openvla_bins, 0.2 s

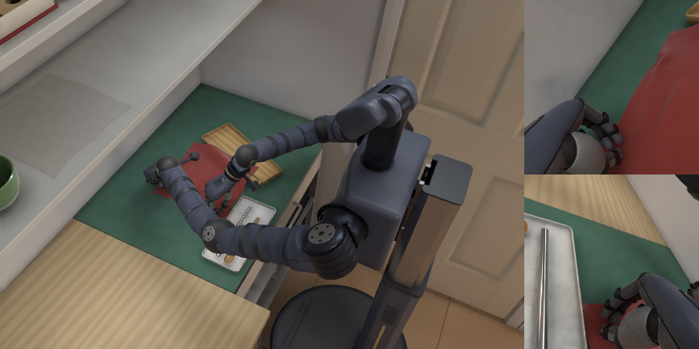R -141 116 1625, -3 67 74, -90 30 -31, 4, tips 14 37 125, 23 56 126, 6 56 125, -10 40 66, -21 38 60. L -335 38 1691, -2 67 75, 57 62 -54, 4, tips 15 -37 124, 24 -56 125, 6 -56 125, -10 -40 66, -22 -39 59. Base. Camera 2105, 2 -67 -74

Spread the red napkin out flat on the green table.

128 128 128 128 128 128 11 128 128 128 128 128 128 128 128 128 128 128 128 128 128 128 128 128 128 128 128 128 10 128 128 128 128 128 128 128 128 128 128 128 128 128 128 128 128 128 128
